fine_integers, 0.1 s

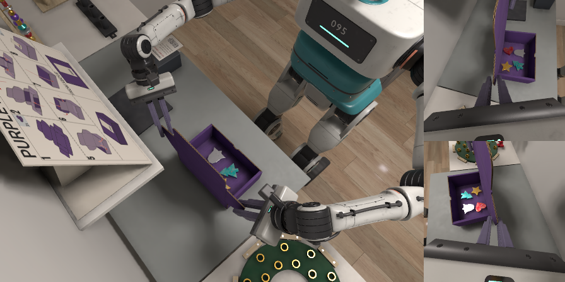R 636 -155 959, 17 51 -84, 94 -34 -1, 16. L 620 162 958, 17 -51 -84, -93 -36 2, 16. Base. Camera 786 244 1767, -26 -32 -91, -76 64 0
63588,-15462,95858,-22346,-15700,-6412,1587,61965,16246,95793,22531,-15384,6392,1621,0,0,0

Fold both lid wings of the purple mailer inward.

63190,-15362,95860,-22349,-15690,-6384,887,61665,16246,95893,22529,-15382,6397,922,-6,2,1
